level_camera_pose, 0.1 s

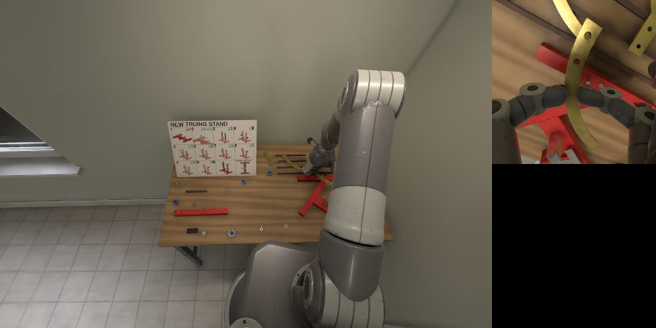R 336 888 548, -1 100 0, 90 1 44, 10, tips 0 -20 158, 30 95 176, 0 13 160, -30 96 176. Base. Camera 980, 0 83 55, 100 0 0
R584722387499600500590501544010t500500500i500500500m500500500r500500500 B500500500

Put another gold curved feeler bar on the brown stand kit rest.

R599724393500600500588500547000t500508496m500489493
